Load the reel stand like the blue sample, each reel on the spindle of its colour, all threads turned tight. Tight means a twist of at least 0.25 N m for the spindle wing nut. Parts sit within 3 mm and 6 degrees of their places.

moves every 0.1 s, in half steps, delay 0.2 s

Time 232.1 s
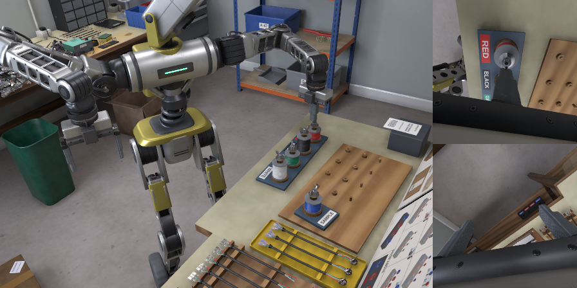C534 R413643455500600500591500540110e354575494 L575686565500600500571500430000e551630633

L511500511
L510502509
L507512506
L503524501
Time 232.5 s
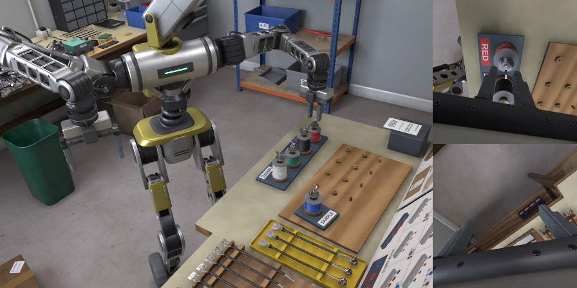C534 R413643455500600500591500540110e354575494 L576686567500600500571500430027e550631634

L500528500
L500524500
L500514500
hold
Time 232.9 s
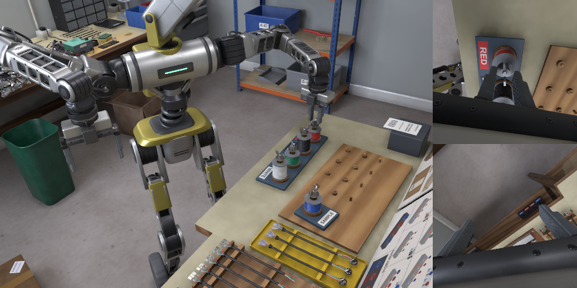C534 R413643455500600500591500540110e354575494 L577690568500600500571500430027e550630634

hold
hold
L500500500500500500473
hold
hold
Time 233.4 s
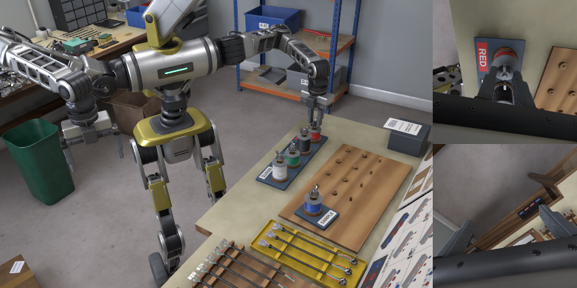C534 R413643455500600500591500540110e354575494 L577692568500600500571500430027e550630634

hold
L500500500500524500500e498504501
L500500500500566500500
L500502500500596500500e501494502
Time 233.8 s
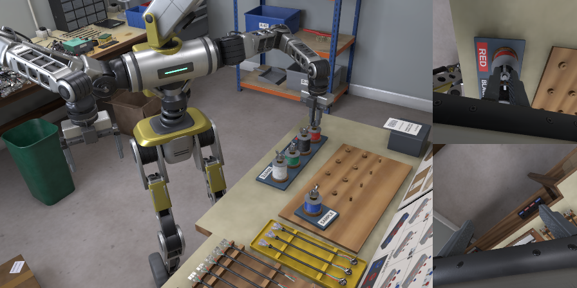C534 R413643455500600500591500540110e354575494 L577692568500600500571500429015e550630634

L500502500500606500500
L500502500500596500500
L500502500500578500500e501492502
L500502500500566500500
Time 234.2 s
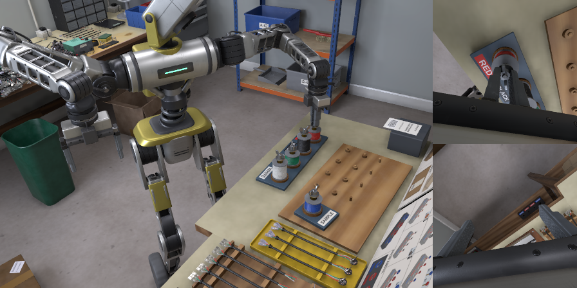C534 R413643455500600500591500540110e354575494 L577692568500600500517500401015e550629634

L500502500500562500500
L500502500500560500500e499498503
L500502500500560500500
L500502500500562500500
